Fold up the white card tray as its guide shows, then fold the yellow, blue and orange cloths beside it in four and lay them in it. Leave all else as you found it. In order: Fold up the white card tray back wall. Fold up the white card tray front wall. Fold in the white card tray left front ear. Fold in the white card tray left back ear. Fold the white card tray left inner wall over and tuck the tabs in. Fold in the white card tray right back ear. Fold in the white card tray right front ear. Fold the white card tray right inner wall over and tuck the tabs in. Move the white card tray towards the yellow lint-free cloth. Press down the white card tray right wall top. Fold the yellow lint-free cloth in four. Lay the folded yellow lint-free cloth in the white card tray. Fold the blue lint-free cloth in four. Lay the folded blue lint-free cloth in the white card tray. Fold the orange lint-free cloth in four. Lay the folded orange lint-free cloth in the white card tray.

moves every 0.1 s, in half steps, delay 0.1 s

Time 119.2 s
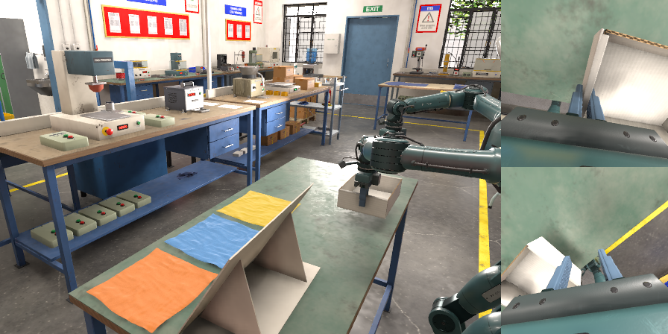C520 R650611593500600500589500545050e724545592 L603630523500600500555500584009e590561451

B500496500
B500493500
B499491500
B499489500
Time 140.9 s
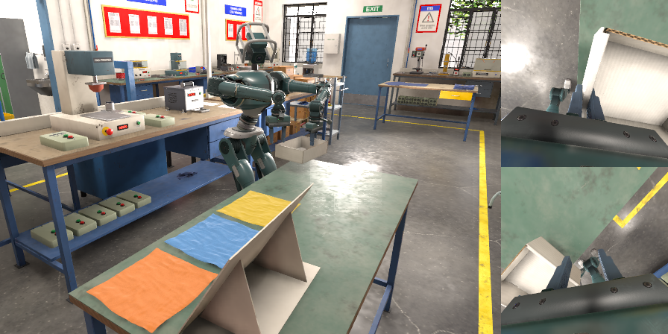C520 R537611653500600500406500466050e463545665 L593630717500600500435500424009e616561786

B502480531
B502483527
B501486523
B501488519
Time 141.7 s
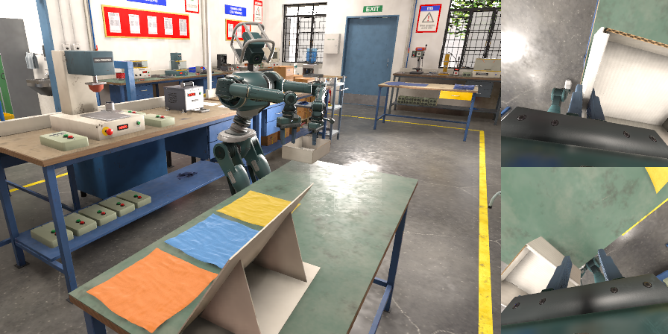C520 R549611649500600500411500454050e474545650 L596630719500600500446500416009e609561791

B500497500
B500494500
B501489500
B501484500
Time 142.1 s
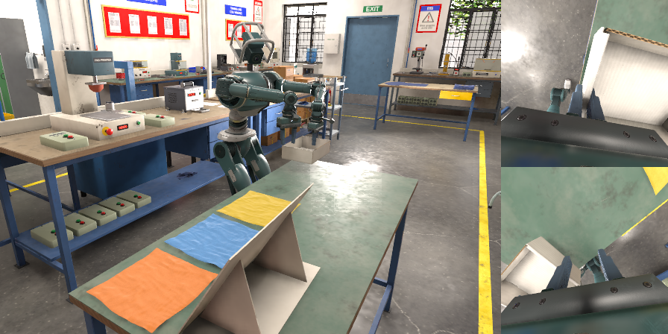C520 R548611648500600500411500454050e474545648 L595630718500600500446500416009e608561791

B501479500
B501475501
B502472501
B502469500
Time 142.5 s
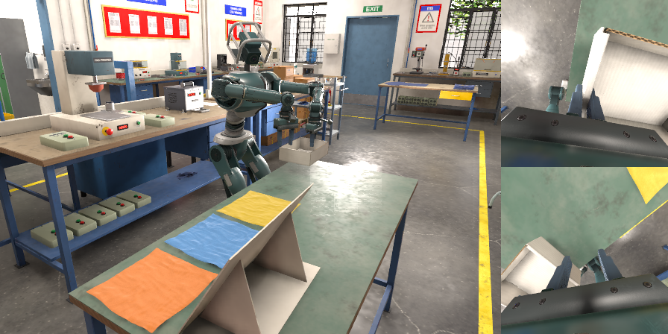C520 R544611640500600500411500454050e470545641 L590630710500600500446500416009e604561783

B502467500
B502464501
B502463501
B502462500
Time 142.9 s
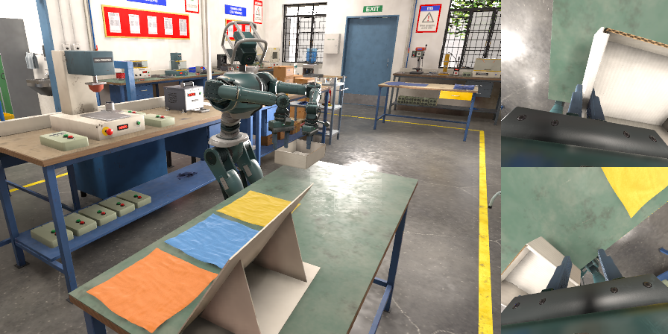C520 R537611627500600500411500454050e464545628 L583630697500600500446500416009e597561771

B502462500
B503463501
B503464501
B502466500
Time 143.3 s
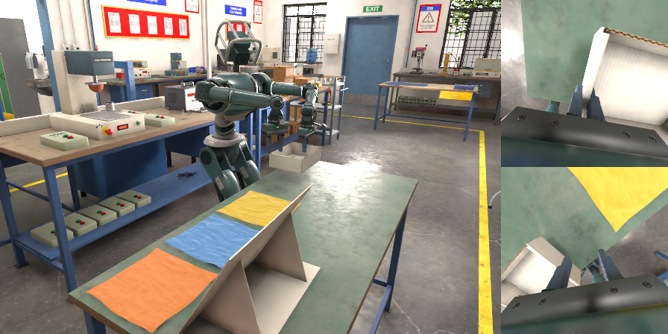C520 R530611612500600500411500454050e456545614 L576630683500600500446500416009e589561757

B501468500
B502471500
B502474501
B501478501
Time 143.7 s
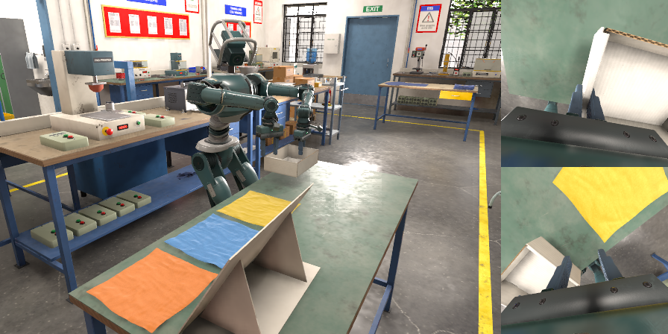C520 R523611601500600500411500454050e450545602 L569630671500600500446500416009e582561745

B501482500
B501487500
B501492500
hold
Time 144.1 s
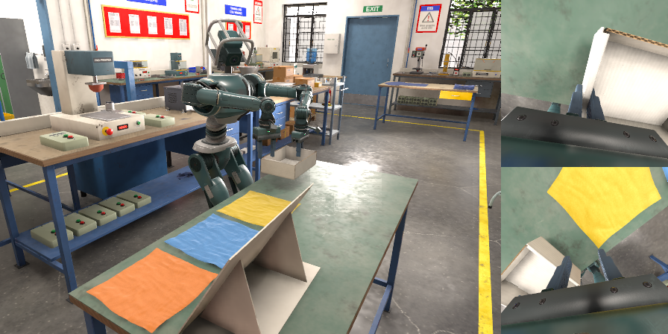C520 R520611594500600500412500453050e446545595 L566630665500600500447500415009e579561738

hold
hold
hold
hold
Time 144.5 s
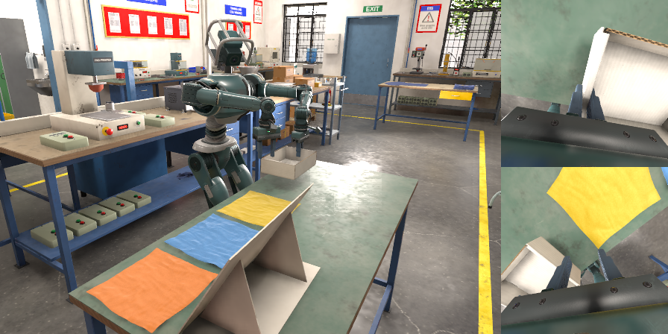C520 R520611594500600500412500453050e446545594 L566630665500600500447500415009e578561737

L499524489
L496548478
L493560473
L495556474
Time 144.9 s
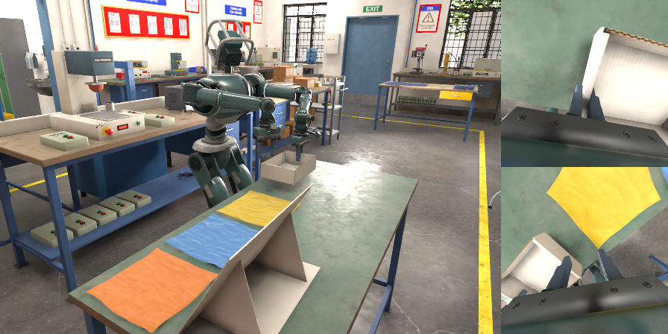C520 R520611594500600500412500453050e446545594 L566637662500600500447500415009e577564735

L496544484
L499530496
L501518498
L500510500
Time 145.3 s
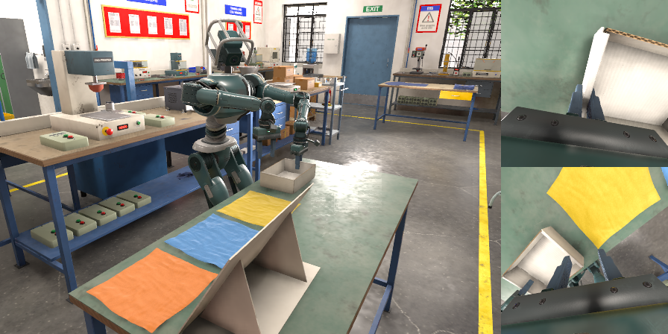C520 R520611594500600500412500453050e446545594 L565646659500600500446500416009e574570731

hold
hold
L499504502502500501521
L499502502
L500500500
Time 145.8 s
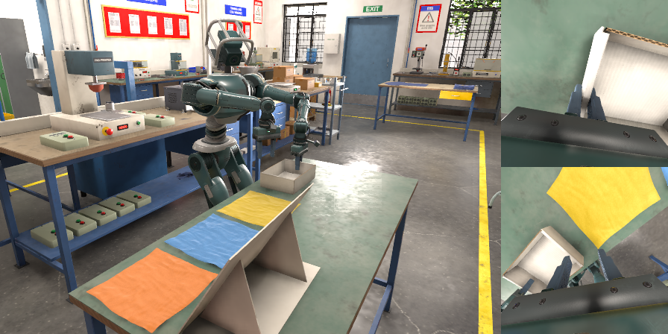C520 R520611594500600500412500453050e446545594 L565646659500600500447500415016e574571730

L500490500
L500470500
L500450500e507468506
L501444502e507462504
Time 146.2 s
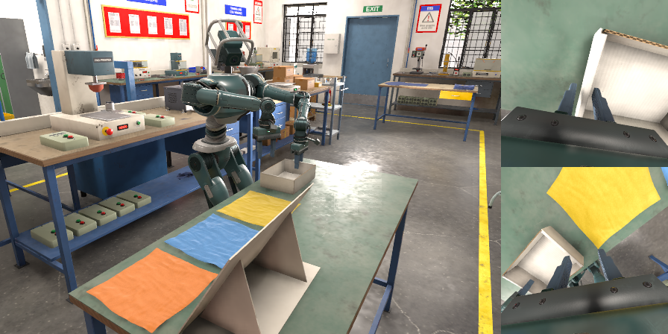C520 R520611594500600500412500453050e446545594 L565642659500600500446500416030e574569731

L503450505
L508470515
L513490520
L510500517
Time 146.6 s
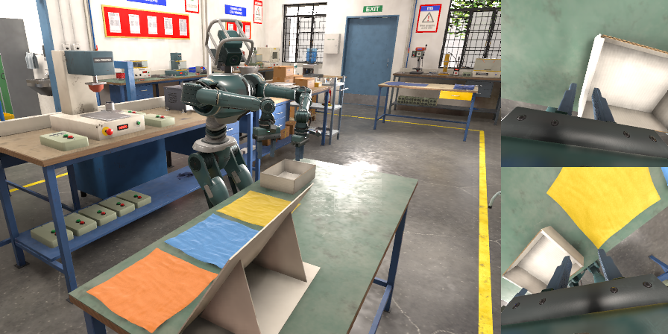C520 R520611594500600500412500453050e446545594 L566634661500600500447500415030e576563733

hold
hold
hold
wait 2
L502500501
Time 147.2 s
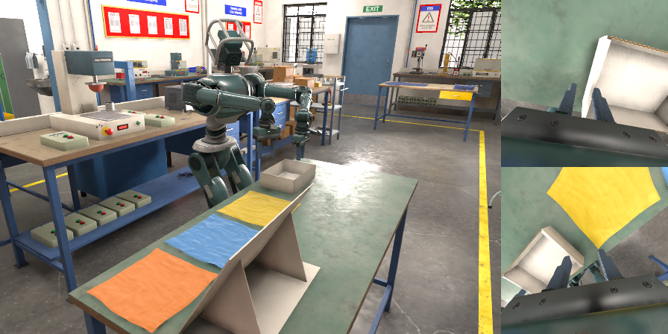C520 R520611594500600500412500453050e446544594 L567634663500600500447500415030e577563735

hold
L502498501
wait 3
L500510500
L500518500
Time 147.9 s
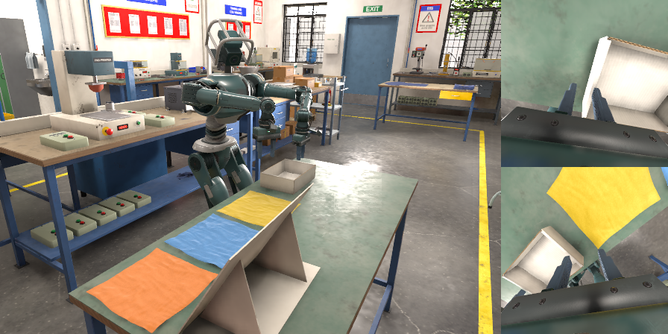C520 R520611594500600500412500453050e446544594 L568633663500600500447500415030e577563735

L500520500
L500516500
L499520502500500500500
L501522502
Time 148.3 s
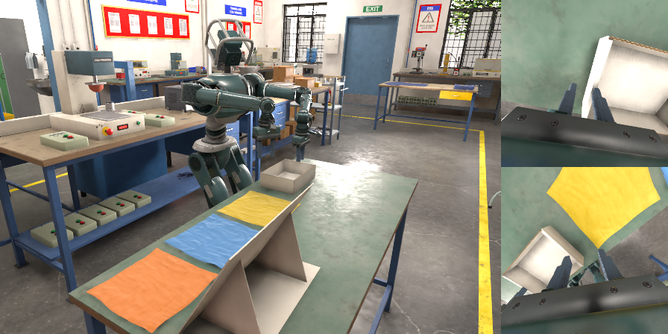C520 R520611594500600500412500453050e446544594 L567635662500600499447499415030e577564735

L501522502
hold
L501522502
hold
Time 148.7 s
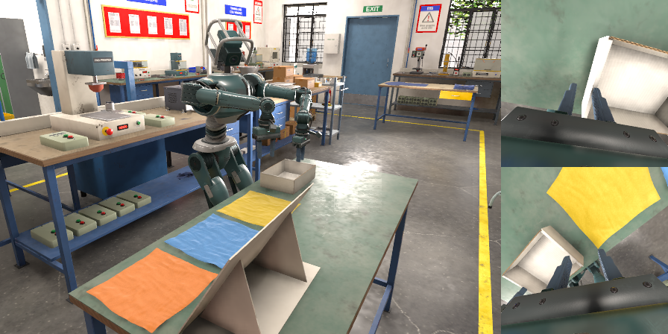C520 R520611594500600500412500453050e446544594 L567636662499600499447498415030e577565735

hold
R513504512500510500500 L501500502
R525508528500520500500 L503478505502502499503
R529510535500522500500 L506472508502516499500
